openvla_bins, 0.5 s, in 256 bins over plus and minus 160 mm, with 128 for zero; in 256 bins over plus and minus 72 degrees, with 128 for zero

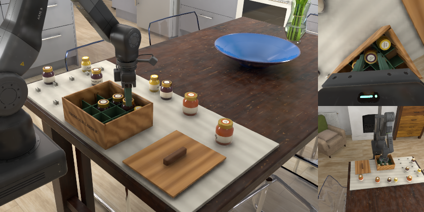R -108 -23 1236, -2 87 50, 16 49 -86, 39. Base. Camera 697, 2 -87 -50

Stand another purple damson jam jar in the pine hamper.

128 134 131 128 127 128 89 128 128 128
